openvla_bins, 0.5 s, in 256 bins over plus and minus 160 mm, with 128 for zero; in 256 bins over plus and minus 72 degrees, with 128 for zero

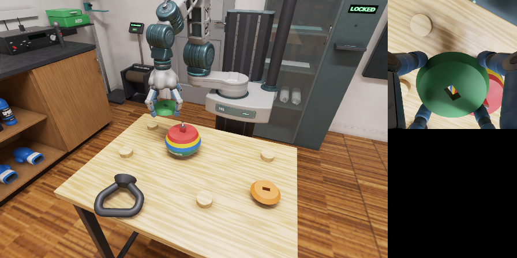R -111 -86 819, -1 82 58, 74 39 -54, 102, tips 0 -60 157, 60 0 158, 0 61 158, -60 0 158. Base. Camera 558, 0 -82 -58

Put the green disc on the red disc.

166 150 95 128 100 108 138 128 128 128 128 128 128 128 128 128 128 128 128 128 128 128
